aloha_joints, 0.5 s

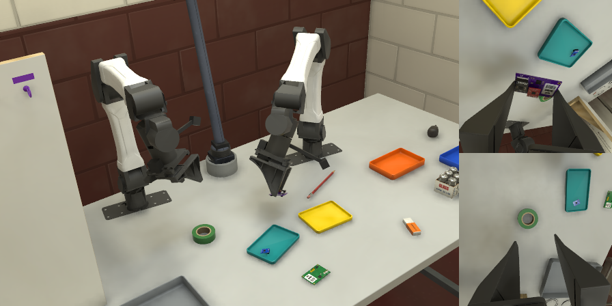R joints 7 -11 104 78 75 60, 281 -191 184, 13 27 -95, 77 58 27, 56. L joints 46 -3 120 34 76 -84, 316 35 91, 15 -51 -85, 68 -57 46, 59. Camera 1344 -500 875, -81 32 -49, 40 91 -6
[0.804, -0.057, 2.096, 0.596, 1.321, -1.469, 0.79, 0.126, -0.199, 1.811, 1.357, 1.314, 1.055, 0.75]

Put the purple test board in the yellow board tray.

[0.465, 0.248, 1.723, 1.088, 1.247, -1.570, 0.75, 0.126, -0.199, 1.811, 1.357, 1.314, 1.055, 0.75]
